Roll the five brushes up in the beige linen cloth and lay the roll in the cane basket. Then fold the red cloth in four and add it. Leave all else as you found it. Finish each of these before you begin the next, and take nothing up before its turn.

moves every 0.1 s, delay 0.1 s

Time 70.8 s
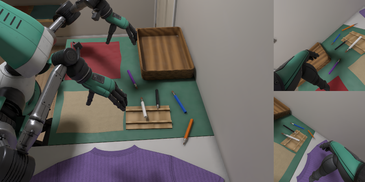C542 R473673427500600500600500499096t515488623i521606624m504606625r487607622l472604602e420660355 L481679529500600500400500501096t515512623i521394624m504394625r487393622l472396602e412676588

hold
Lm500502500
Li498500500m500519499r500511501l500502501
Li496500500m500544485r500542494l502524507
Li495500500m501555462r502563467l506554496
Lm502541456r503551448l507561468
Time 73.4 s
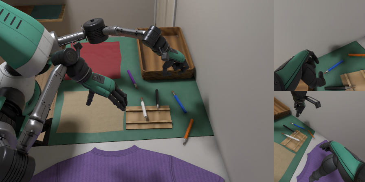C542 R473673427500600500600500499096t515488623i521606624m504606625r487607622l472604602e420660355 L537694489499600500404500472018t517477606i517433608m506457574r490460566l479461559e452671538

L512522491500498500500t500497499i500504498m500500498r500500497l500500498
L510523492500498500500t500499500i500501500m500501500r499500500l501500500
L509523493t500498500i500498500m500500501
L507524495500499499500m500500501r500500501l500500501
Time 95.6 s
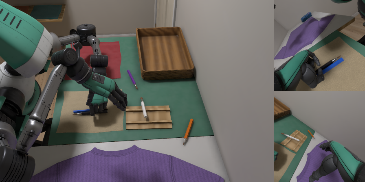C542 R473673427500600500600500499096t515488623i521606624m504606625r487607622l472604602e420660354 L453729468490600500494500600005t518468607i519442608m507456563r490457557l478458551e434697572

Lt500502500m500500506r500502503l500501502
Lm500501507r500502504l501502505
Li500499500m500500506r500501502l500501504
Lm500500505r500500502l500500503
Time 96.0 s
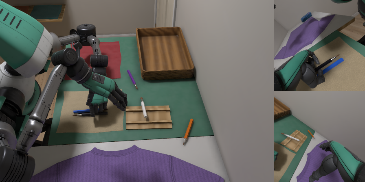C542 R473673427500600500600500499096t515488623i521606624m504606625r487607622l472604602e420660354 L453729468490600500494500600010t518471607i518435608m507457570r490459561l478460555e434697572

Lr500500502l500500503
Lm500500502
Lr500500502
Lr500500502
Lr500500502
L501491500500499500500t499503500i499497500r500500502l501501501
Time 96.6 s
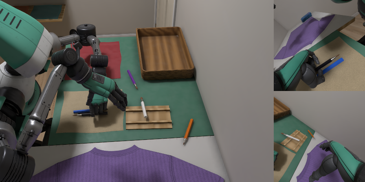C542 R473673427500600500600500499096t515488623i521606624m504606625r487607622l472604602e420660354 L453729468490600500494500600010t518471607i518435608m507457574r490459564l478460559e434697572

L504476500500498500500
L510468500500493500500t500502500
L517474500501487499500
L521485500501482499500
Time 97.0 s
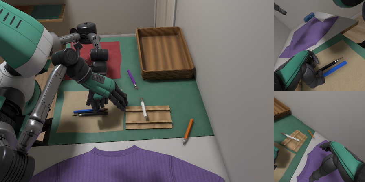C542 R473673427500600500600500499096t515488623i521606624m504606625r487607622l472604602e420660354 L456720468490600499487500599014t517473607i517433608m507457574r490459566l479461560e435695572

L522492500501481499500
L522496500501481499500
L522498500501481499500e502492498
L521499500501480499500e502491498
